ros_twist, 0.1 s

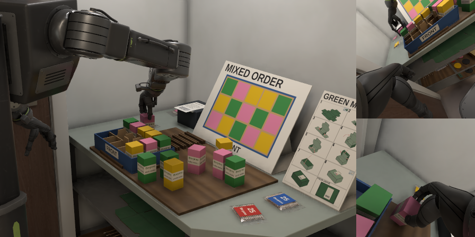R 609 -1 92, -1 0 -100, 57 82 -1, 37, tips 13 14 105, 20 64 105, 5 64 105, -9 33 53, -18 33 48. L 240 156 53, -8 0 -100, -98 21 8, 81, tips 13 10 103, 18 -89 104, 3 -90 105, -11 -90 102, -24 -88 86. Base. Camera -823 -977 678, 81 48 -33, 51 -86 0

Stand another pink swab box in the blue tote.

right_twist: {linear: {x: 0.002, y: -0.002, z: 0.193}, angular: {x: 0.00, y: 0.00, z: 0.00}}
right_gripper: {position: 0.022}
right_thumb: {thumb_x: 0.000, thumb_y: 0.000, thumb_z: 0.000}
right_index: {index_x: 0.000, index_y: 0.000, index_z: 0.000}
right_middle: {middle_x: 0.000, middle_y: 0.000, middle_z: 0.000}
right_ring: {ring_x: 0.001, ring_y: -0.001, ring_z: -0.010}
right_little: {little_x: 0.000, little_y: 0.000, little_z: 0.000}
left_twist: {linear: {x: 0.000, y: 0.000, z: 0.000}, angular: {x: 0.00, y: 0.00, z: 0.00}}
left_gripper: {position: 0.081}
left_thumb: {thumb_x: 0.000, thumb_y: 0.000, thumb_z: 0.000}
left_index: {index_x: 0.000, index_y: 0.000, index_z: 0.000}
left_middle: {middle_x: 0.000, middle_y: 0.000, middle_z: 0.000}
left_ring: {ring_x: 0.000, ring_y: 0.000, ring_z: 0.000}
left_little: {little_x: 0.000, little_y: 0.000, little_z: 0.000}
cmd_vel: {linear: {x: 0.000, y: 0.000}, angular: {z: 0.00}}
